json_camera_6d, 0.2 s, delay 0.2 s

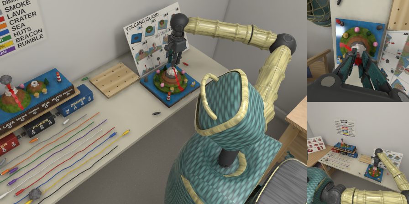R 106 -215 1535, -6 65 76, -52 -67 53, 16. Base. Camera 1204, 6 -65 -76
{"arm": {"position": [0.106, -0.215, 1.535], "rotation": [-0.852, 0.361, -0.378, -0.519, -0.670, 0.531], "gripper": 0.016}, "base": [0.000, 0.000, 0.000]}

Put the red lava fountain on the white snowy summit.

{"arm": {"position": [0.104, -0.214, 1.534], "rotation": [-0.852, 0.361, -0.378, -0.519, -0.670, 0.530], "gripper": 0.012}, "base": [0.000, 0.000, 0.000]}
